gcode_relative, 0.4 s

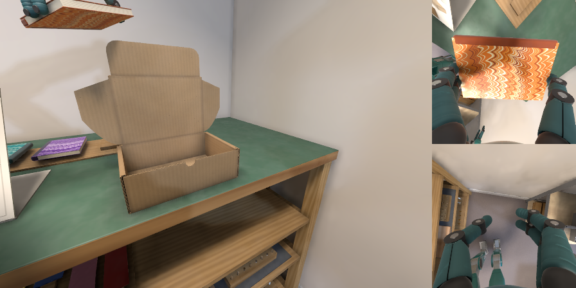R 489 -158 974, 39 -14 -91, -7 -99 13, 40, tips 0 -30 146, 12 28 146, -12 28 147. L 259 499 1186, 21 4 -98, 86 47 21, 126, tips 0 81 142, 12 -80 143, -12 -80 143. Base. Head 46 20. Camera 172 67 1068, 65 67 -35, 72 -70 0

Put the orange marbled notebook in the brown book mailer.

T1 G91 G1 X0.0 Y0.0 Z0.0 A0.0 B0.0 C0.0 S40.5
T2 G91 G1 X16.7 Y-86.4 Z-9.8 A3.0 B-1.4 C-11.5 S126.1
